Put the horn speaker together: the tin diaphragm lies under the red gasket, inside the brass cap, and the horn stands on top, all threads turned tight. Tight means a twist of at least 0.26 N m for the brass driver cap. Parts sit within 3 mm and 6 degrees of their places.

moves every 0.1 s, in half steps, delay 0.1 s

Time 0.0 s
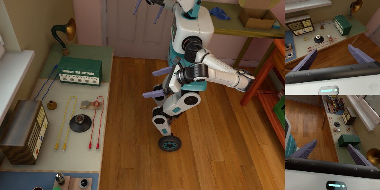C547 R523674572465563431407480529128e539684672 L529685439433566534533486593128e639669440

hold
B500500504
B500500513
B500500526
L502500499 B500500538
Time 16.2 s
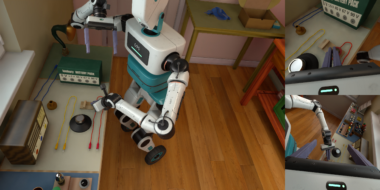C547 R470674476514563424408480467128e422684565 L454763468449571548569500573006e548703390

hold
L499486498
L497472495500498500500
L488466477500486500500
L481466458500474500500
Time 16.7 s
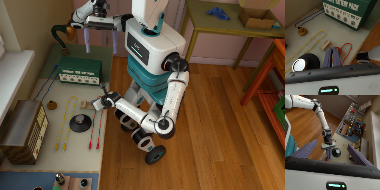C547 R470674476514563424408480467128e422684565 L453758465447571546565500576006e549701389

L477470446501470502500e515490493
L475478443501468502500e513492494
L475480443500466500500
L474482441500466500500
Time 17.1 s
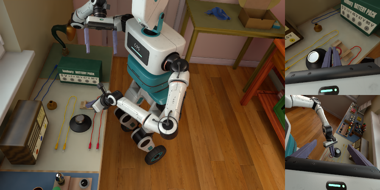C547 R470674476514563424408480467128e422684565 L448752453437571532545500589006e551700388

L473486437500466500500
L472492435500466500500
L472500435500472500500
L474510438498478501500
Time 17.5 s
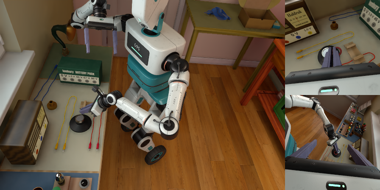C547 R470674476514563424408480467128e422684565 L442750439431571516522499598006e552701388

L481518453498486501500
L488518472500494500500e498502501
L494510487e499496498
L500504496
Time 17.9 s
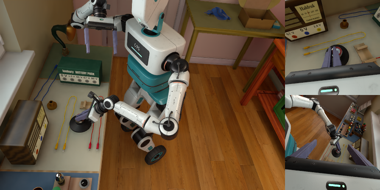C547 R470674476514563424408480467128e422684565 L439753431430571511515500599006e552701388

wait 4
L501500502
hold
hold
hold
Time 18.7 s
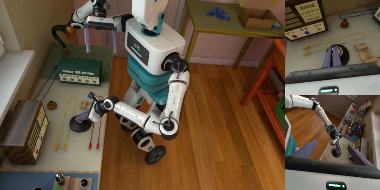C547 R470674476514563424408480467128e422684565 L439754431430571511516500599006e552701388

L500502500
hold
L500502500
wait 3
L498500501500500500510
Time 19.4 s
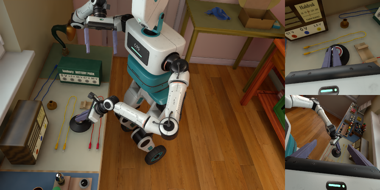C547 R470674476514563424408480467128e422684565 L439754431430571511516500599006e552702388

hold
hold
hold
hold
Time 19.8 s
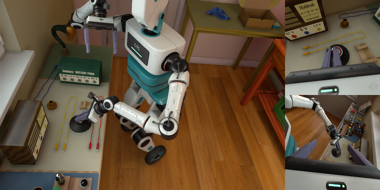C547 R470674476514563424408480467128e422684565 L439754431430571511516500599016e552702388

hold
hold
hold
R490510499502498503460 L509484499499500503500
R478524495505494509460 L516472500501500506540
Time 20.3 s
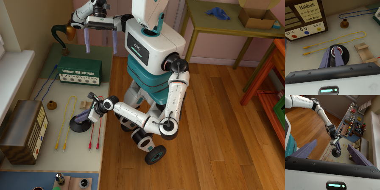C547 R469675476514564424408479466128e422684565 L439753431430570511516500599016e553701388

R462544491512488516460 L516484504503500517540
R447560490515482521500 L517504508503500528540
R439566488516480523460 L514514512506500536540
R437568489517480525460 L515520517507500535540
